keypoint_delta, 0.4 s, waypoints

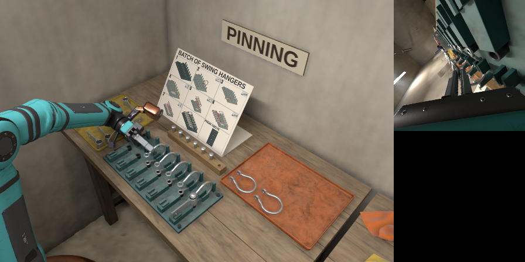R -168 819 829, 76 28 -58, 5 88 48, 8. Base. Camera 900, 0 66 75, 100 0 0

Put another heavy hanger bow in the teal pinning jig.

R500501500499485493500512507 B500500500
